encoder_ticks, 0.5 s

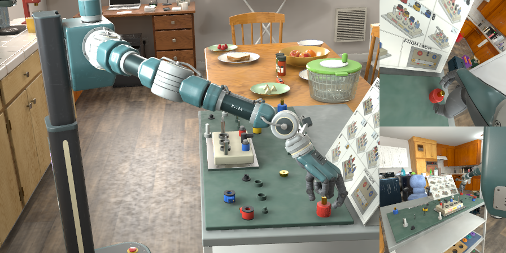R joints 78 73 -104 38 93 -37 25, 480 -767 857, 0 0 -100, 60 -80 0, 48, tips 15 16 124, 24 79 125, 6 78 125, -10 40 66, -22 39 60. Torso joints 678. Base. Camera -216 -1800 1548, 29 88 -36, 94 -33 -5
2935,2881,867,2479,3105,1630,2333,48,15,16,124,24,79,125,6,78,125,-10,40,66,-22,39,60,678,0,0,2048

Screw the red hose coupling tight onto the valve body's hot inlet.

2895,2863,877,2450,3136,1653,2317,48,15,16,125,24,78,125,7,78,126,-11,41,66,-21,39,60,678,0,0,2048
